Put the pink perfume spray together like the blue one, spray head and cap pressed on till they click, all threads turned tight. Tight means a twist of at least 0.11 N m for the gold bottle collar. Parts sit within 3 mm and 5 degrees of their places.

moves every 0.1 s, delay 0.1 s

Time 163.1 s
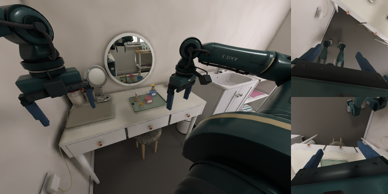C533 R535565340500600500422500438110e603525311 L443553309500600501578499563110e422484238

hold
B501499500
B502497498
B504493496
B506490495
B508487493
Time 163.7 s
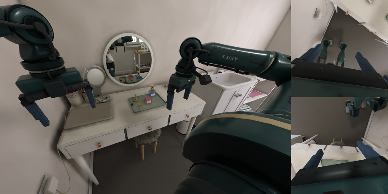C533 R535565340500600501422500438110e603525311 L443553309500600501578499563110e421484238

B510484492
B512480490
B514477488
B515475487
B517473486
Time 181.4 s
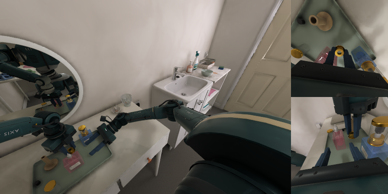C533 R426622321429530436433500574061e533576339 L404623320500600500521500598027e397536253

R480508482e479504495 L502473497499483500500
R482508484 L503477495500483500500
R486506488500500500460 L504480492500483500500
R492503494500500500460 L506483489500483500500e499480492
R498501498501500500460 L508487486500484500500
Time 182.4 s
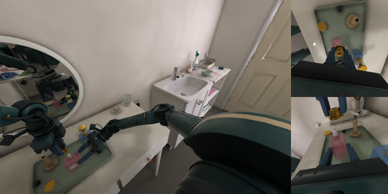C533 R417626312429530436433500574044e523579336 L410605309500600500461500592027e394519244

hold
hold
hold
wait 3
L503502501
L506504503
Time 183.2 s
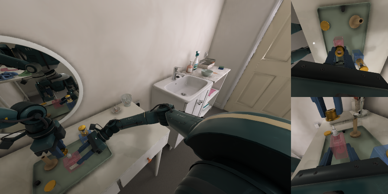C533 R417626312429530436433500574044e523579336 L412605308500600500458500591027e393519243

L506508503
L505510502
L503512501
L500512501500498500500
L499511501500492500500
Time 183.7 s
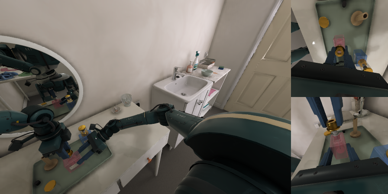C533 R417626312429530436433500574044e523579336 L414611309500600500458500591027e394521246

L499509500500485500500
L499506499500482500500e497506499
L500504498500482500500e495507497
L501503498500482500500
L503502499500482501500
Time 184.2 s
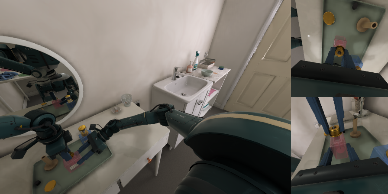C533 R417627312429530436433500574044e523579336 L414615309500600500431500572027e393525246

L502501501500481501500
L501501503500481500500
L499502503500482500500
L499502502500482500500e499504500
L499503500501482500500
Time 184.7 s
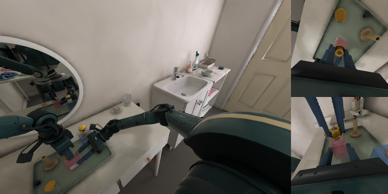C533 R417626312429530436433500574044e523579336 L414615310500600499411500546027e394524247

L499503500501482500500e497504498
L499504499500482500500
L499505499500483500500
L499504500500490501500
hold
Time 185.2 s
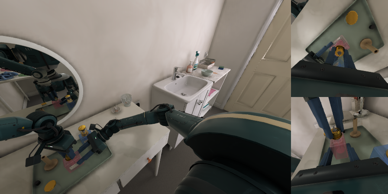C533 R416626312429530436433500574044e523579336 L414616309500600500401500515026e393525247

L499502500500499500500
L499502500500500500500
L499502500500504500500
L499502500500521500500
L499502500500540500500
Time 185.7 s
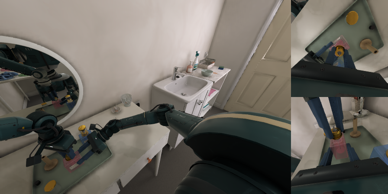C533 R416626312429530436433500574044e523579336 L414616309500600500404500526026e393526246

L500502500500550500500
L500502500500554500500e497506498
L500501500500555500500
L500501500499556500500
L500502500499555500500
